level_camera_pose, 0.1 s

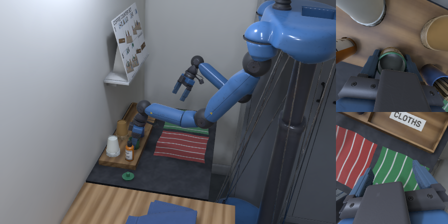R 102 919 1850, -44 88 -20, -41 0 91, 94. L -138 1047 1525, -25 97 1, 2 0 100, 58. Base. Camera 1101, 2 49 87, 100 -4 0
R526730713456588480459500591094 L465762631475597501502500600058 B500500500

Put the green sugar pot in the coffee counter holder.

L465762631476597500502500600079
